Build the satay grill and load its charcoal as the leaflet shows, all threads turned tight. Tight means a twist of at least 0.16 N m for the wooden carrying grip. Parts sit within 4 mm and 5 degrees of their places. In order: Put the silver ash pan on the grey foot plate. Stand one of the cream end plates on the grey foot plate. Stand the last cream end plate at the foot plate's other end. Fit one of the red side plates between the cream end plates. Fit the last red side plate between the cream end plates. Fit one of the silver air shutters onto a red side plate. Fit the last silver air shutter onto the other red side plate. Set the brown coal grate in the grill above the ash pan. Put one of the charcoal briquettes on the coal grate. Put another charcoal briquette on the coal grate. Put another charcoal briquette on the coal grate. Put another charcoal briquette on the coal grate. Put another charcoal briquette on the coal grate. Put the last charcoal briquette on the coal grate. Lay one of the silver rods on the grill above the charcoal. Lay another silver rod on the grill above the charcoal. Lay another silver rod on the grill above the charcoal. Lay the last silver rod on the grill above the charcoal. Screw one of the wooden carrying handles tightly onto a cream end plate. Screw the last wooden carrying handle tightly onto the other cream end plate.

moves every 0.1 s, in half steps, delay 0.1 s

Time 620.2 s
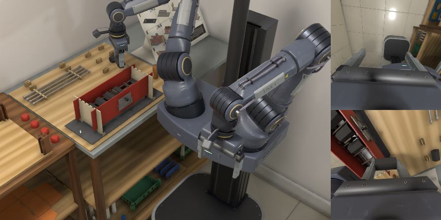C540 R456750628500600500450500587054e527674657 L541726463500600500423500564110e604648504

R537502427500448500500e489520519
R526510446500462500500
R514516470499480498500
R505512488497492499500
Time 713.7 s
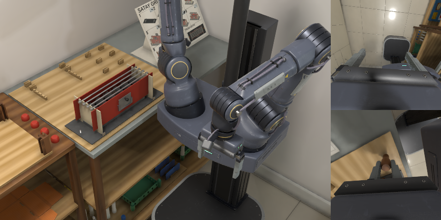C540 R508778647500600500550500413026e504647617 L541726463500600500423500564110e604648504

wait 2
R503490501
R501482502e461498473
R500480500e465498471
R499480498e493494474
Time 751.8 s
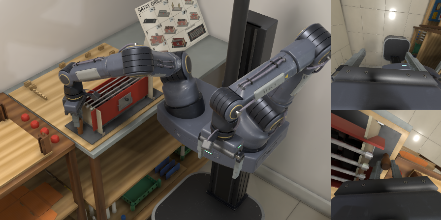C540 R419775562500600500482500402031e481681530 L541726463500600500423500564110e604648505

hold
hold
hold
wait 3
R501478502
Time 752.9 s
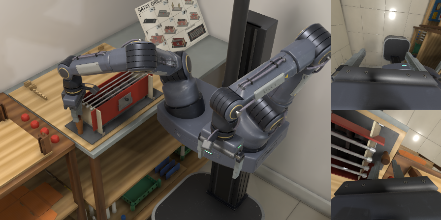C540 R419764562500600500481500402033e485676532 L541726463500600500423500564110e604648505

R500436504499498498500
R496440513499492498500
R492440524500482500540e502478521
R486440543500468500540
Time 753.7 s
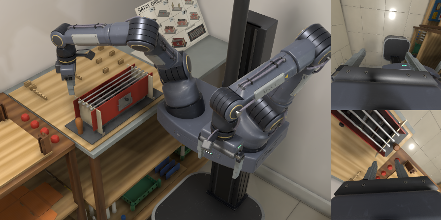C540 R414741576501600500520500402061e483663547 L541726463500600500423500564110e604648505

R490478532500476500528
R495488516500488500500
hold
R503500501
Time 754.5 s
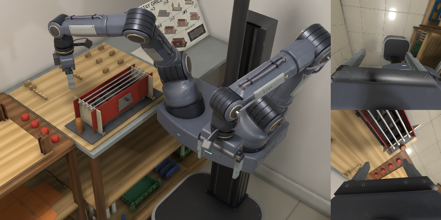C540 R412738581501600500531500405089e482661551 L541726463500600500423500564110e604648505

hold
hold
hold
hold
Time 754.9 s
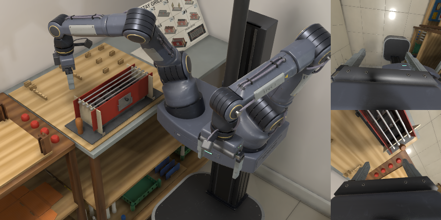C540 R412738581501600500531500405089e482661551 L541726463500600500423500564110e604648505

done
